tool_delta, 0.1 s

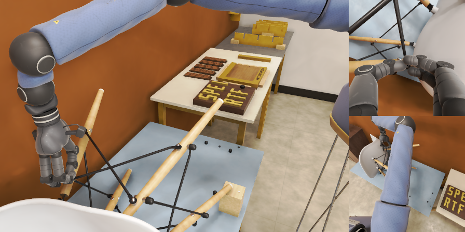R -293 534 560, 10 99 -6, -8 -6 -100, 0, tips 0 -12 159, 15 1 156, -15 13 162. Base. Camera 889, 0 51 86, 100 0 0

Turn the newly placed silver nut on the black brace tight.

R500500500500500500500t500514491i500497498m500483490 B500500500
